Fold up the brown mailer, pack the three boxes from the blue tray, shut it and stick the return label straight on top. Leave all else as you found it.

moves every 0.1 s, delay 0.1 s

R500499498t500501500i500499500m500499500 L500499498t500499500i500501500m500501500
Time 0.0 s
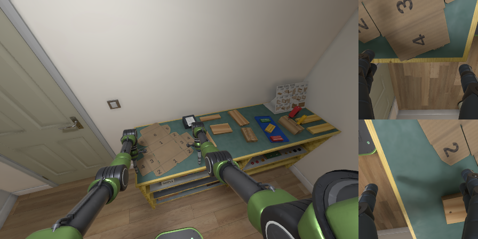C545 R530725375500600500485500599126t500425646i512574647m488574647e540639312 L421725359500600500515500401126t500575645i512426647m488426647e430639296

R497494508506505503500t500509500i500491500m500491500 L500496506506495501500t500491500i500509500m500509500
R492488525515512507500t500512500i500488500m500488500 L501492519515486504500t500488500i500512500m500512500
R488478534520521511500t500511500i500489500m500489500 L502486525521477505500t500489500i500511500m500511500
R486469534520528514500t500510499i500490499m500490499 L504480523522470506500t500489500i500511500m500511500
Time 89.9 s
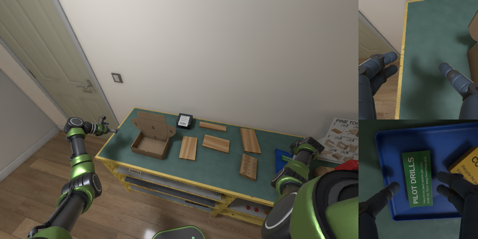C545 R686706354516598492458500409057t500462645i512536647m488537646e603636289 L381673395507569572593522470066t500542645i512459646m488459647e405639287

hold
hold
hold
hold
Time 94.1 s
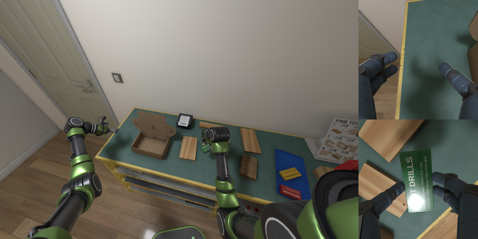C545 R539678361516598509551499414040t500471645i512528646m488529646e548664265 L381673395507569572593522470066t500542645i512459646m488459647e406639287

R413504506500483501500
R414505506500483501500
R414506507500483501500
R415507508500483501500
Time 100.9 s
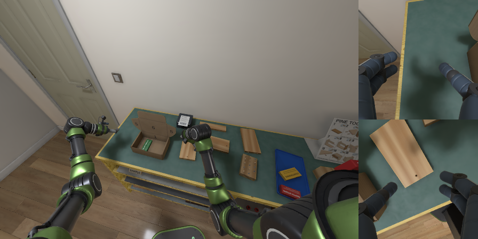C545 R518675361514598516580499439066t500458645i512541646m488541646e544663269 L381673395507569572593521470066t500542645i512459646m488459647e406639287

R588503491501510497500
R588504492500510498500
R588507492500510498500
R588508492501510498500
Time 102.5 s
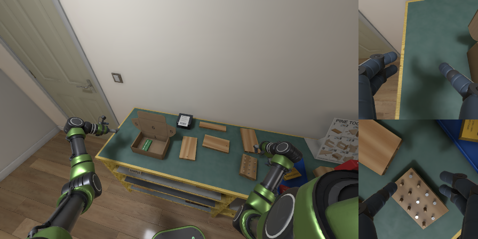C545 R628688346525596514545501411066t500458645i512541646m488541646e566663264 L381673395507569572593522470066t500542645i512459646m488459647e405639287

R583509473502511497500
R583506473501511497500
R583503474500511497500
R583500476499511497500
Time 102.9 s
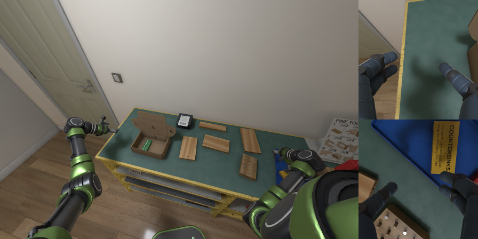C545 R654691339529595513534502406066t500458645i512541646m488541646e576660266 L381673395507569572593522470066t500542645i512459646m488459647e405639287

R565499482499508497500
R540498489
hold
R504498497500501499500
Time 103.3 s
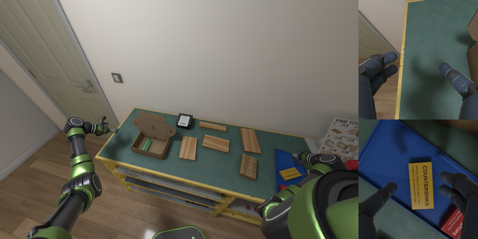C545 R676692332532594509525500403066t500458645i512541646m488541646e588654269 L380673395507569572593522470066t500542645i512459646m488459647e405639287

hold
hold
hold
hold
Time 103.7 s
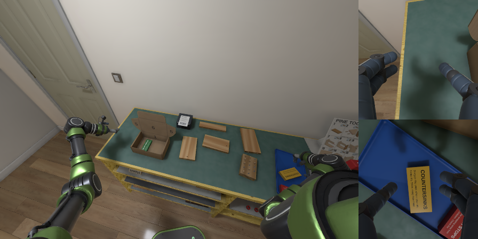C545 R678691332533594508524500403066t500458645i512541646m488541646e589654269 L381673395507569572593522470066t500542645i512459646m488459647e405639287

R498499500
hold
R498499500
hold
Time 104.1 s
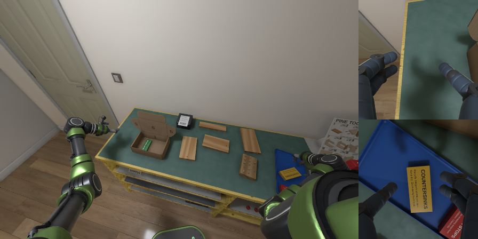C545 R678691332533594508524500403066t500458645i512541646m488541646e589654269 L381673395507569572593522470066t500542645i512459646m488459647e405639287

hold
R488518496
R479536494500501500500
R478544494
R485540495
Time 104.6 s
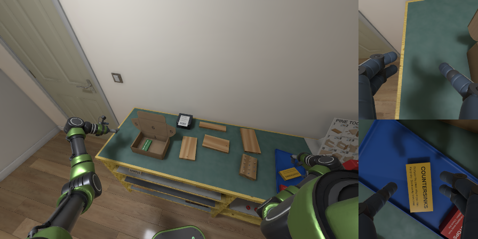C545 R675696332533594508524500403066t500458645i512541646m488541646e586656268 L381673395507569572593522470066t500542645i512459647m488459647e405639287

R493531497
R497525498
R499516499
hold
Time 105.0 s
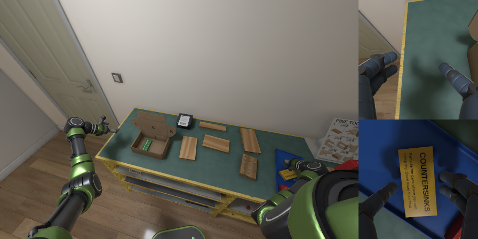C545 R672707331533594508523500403066t500458645i512541646m488541646e582658266 L381673395507569572593522470066t500542645i512459646m488459647e405639287

hold
Rm500501501
hold
hold
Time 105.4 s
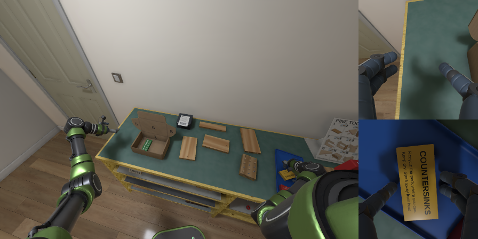C545 R672709331534594508523500403066t500458645i512541646m488541646e582658266 L381673396507569572593522470066t500542645i512459646m488459647e406639287

Rt500505500i500495500m500495500
hold
Rt500505500i500495500
Rt500505500i500495500m500495500
Rt500505501i500495500m500495501
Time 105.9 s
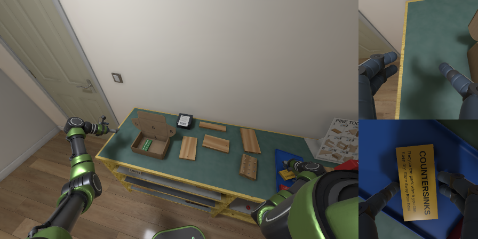C545 R672709331534594507523499403059t500462645i512537646m488540646e582658266 L381673396507569572593522470066t500542645i512459646m488459647e405639287

Rt500505500i500495500m500500501
Rt500501500i500499500m500499501
Rt500504499i500496499m500496500
Rt500508499i500493499m500492500
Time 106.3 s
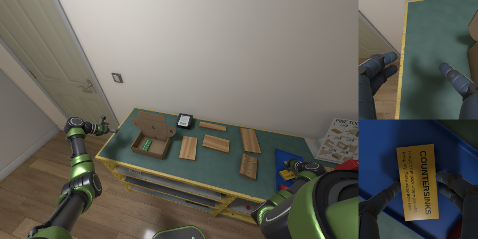C545 R672709331534594507523499403055t500465646i512535647m488540646e582658266 L381673396507569572593522470066t500542645i512459646m488459647e406639287

Rt500511498i500491498m500490499
R500496499
R500484500t500510498i500487498m500491500
R491473501501499500500t500510498m500493500
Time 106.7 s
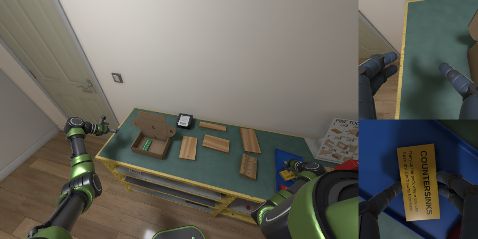C545 R671709331533594507523499403050t500468645i512535646m488536646e582658266 L381673396507569572593522470066t500542645i512459646m488459647e405639287

R477465503501496500500
R456469507501493500500
R438476512501491500500
R426484517500489500500
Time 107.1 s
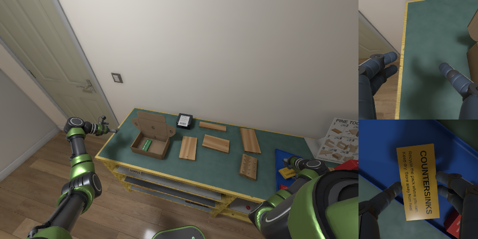C545 R665701332533594509527500404050t500468645i512534647m488535646e578659265 L380672395507569572593522470066t500542645i512459646m488459647e405639287

R420488521500488500500
R418489523499488500500
R418489522499488500500
R418488521498489501500
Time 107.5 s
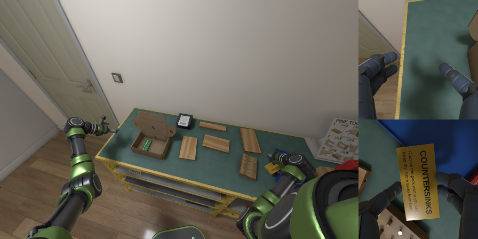C545 R642696338532594513538500408050t500468645i512534647m488535646e566663261 L381673395507569572593522470066t500542645i512459646m488459647e405639287

R418488520498489501500
R418487518498489501500
R417487517498489500500
R417486515498489500500
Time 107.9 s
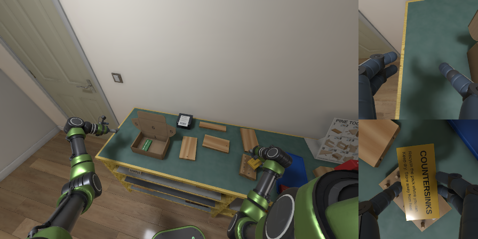C545 R616693345530594515549498413050t500468645i512534647m488535646e557665257 L381673395507569572593522470066t500542645i512459646m488459647e405639287

R417486513499489500500
R417486511499489500500
R416487509499489500500
R416488507499489500500
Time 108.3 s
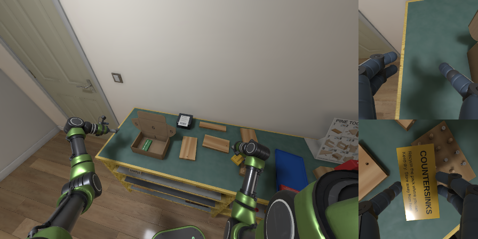C545 R589689350529594516559496420050t500468645i512534647m488535646e552666252 L381673395507569572593522470066t500542645i512459646m488459647e406639287

R416488506500489501500
R416489506500489501500
R416490505501488501500
R415492505501488501500
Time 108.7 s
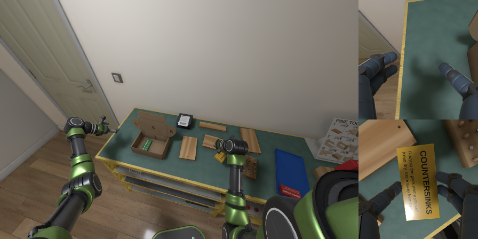C545 R562685353527594519568495427050t500468645i512534647m488535646e550666251 L381673395507569572593522470066t500542645i512459647m488459647e406639287

R415493504501488501500
R416494505501489502500
R416496506501488502500
R416498507502488502500
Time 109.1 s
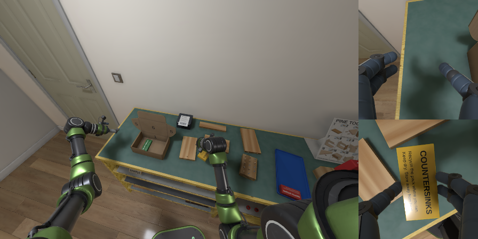C545 R535683355525594523577495437050t500468645i512534647m488535646e548666254 L381673395507569572593522470066t500542645i512459646m488459647e406639287

R416499508502488502500
R416501509502488502500
R416502512501488502500
R417503515501488502500
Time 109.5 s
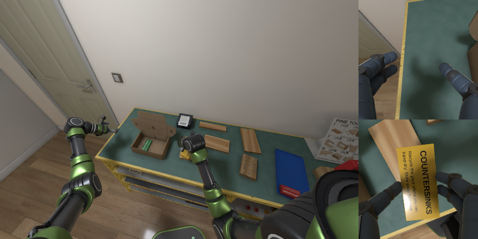C545 R508683358520594527585497447050t500468645i512534647m488535646e544665261 L381673395507569572593522470066t500542645i512459646m488459647e406639287

R418504519501488502500
R420504524501488502500
R422504529501488501500
R426503536501488501500
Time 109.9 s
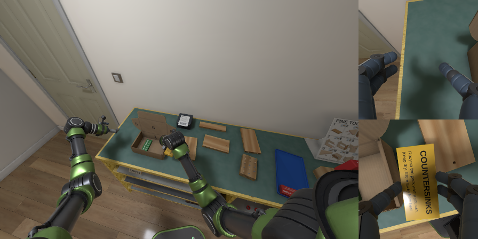C545 R481685364515594530591499458050t500468645i512534647m488535646e534661271 L381673395507569572593522470066t500542645i512459646m488459647e406639287

R431502544501488501500
R445501541501491501500
R467499529500494501500
hold
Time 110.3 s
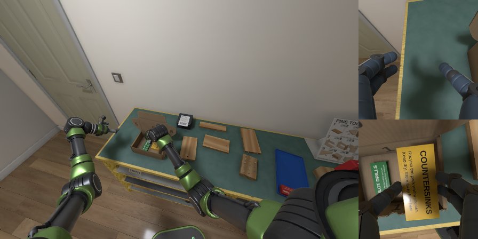C545 R459686376511594532595499470050t500468645i512534647m488535646e521652285 L381673395507569572593522470066t500542645i512459646m488459647e406639287

R498498505
hold
R502498500501500501500
hold
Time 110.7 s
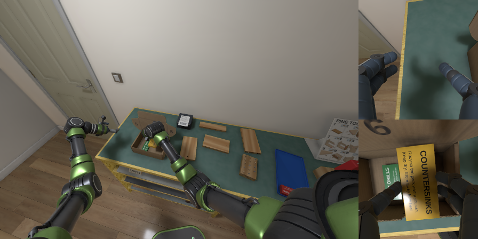C545 R455686380510594532596499472050t500468645i512534647m488535646e518649289 L381673395507569572593522470066t500542645i512459646m488459647e406639286

hold
R500521500
R499541500
R500557499
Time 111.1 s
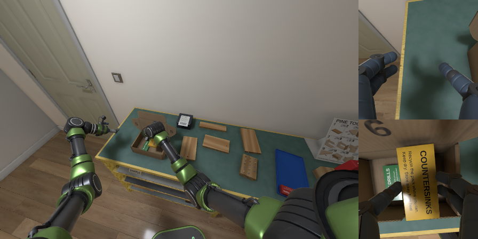C545 R455687380509594533596500472050t500468645i512534647m488535646e518650289 L381673395507569572593521470066t500542645i512459646m488459647e406639286

R501556500
R502545499
R502531499
R501516498500500500500
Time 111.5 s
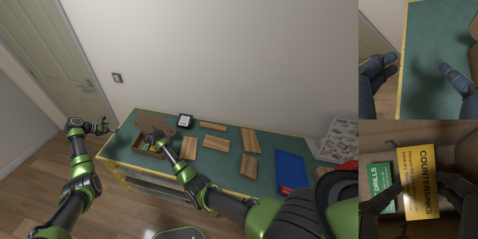C545 R454705381510594533596500472050t500468645i512534647m488535646e518650288 L381673395507569572593522470066t500542645i512459646m488459647e406639286

hold
hold
R501500499
hold
